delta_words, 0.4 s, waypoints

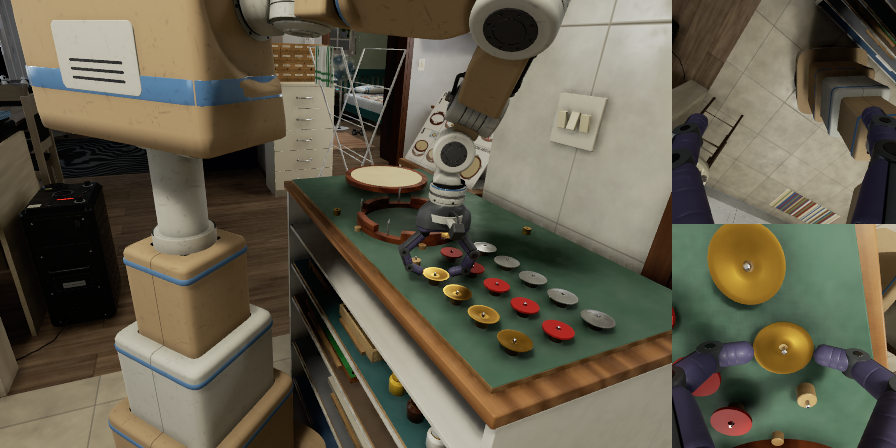R 195 381 653, 0 100 0, -100 0 2, 45, tips 0 -31 130, 0 31 130. L -465 46 1189, 0 100 0, 88 0 -47, 126, tips 0 75 146, 0 -74 147. Base. Camera 1290, 1 40 92, 100 -3 0

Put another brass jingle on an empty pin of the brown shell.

R away 1 tipleft 1 close 22t500507499i500493499 B500500500
